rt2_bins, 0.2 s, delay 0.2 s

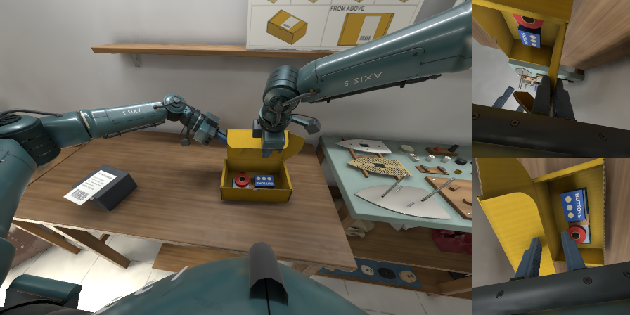R 485 -25 176, 37 3 -93, -92 -9 -37, 31. L 537 84 146, 6 -82 -57, 100 7 0, 6. Base. Head 8 42. Camera 112 12 468, 74 10 -67, 14 -99 0

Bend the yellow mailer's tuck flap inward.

0 130 121 146 136 145 130 157 128 128 128 128 128 128 246 128 128 128 128 128
